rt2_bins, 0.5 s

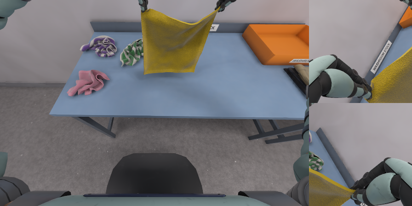R 598 -207 1138, 32 15 -94, 85 39 35, 0, tips 12 38 104, 18 43 106, 4 34 102. L 600 33 1140, 29 -17 -94, -82 46 -33, 0, tips 12 -34 106, 18 -39 104, 4 -42 105. Base. Head 0 49. Camera 178 -1 1275, 48 0 -87, 0 -100 0

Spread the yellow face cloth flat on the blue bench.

0 130 118 130 129 130 127 255 128 128 128 128 128 128 128 128 128 131 119 131 127 127 130 255 128 128 128 128 128 128 128 128 128 128 128 128 128 128
